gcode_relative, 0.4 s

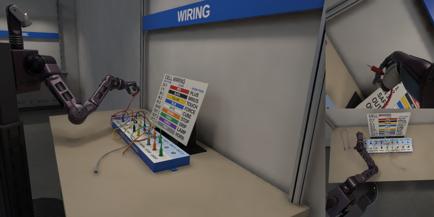R 440 -504 201, 38 -52 -77, 79 -25 56, 1, tips 16 29 90, 15 48 91, 6 38 52, -8 36 47, -18 35 42. Base. Camera -818 -1207 481, 89 38 -25, 40 -92 3

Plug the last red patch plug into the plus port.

G91 G1 X-48.1 Y-8.4 Z1.9 A-12.8 B11.8 C9.3 S0.0
M100 (thumb) -1.0 -4.2 3.0
M100 (index) -1.1 4.1 2.4
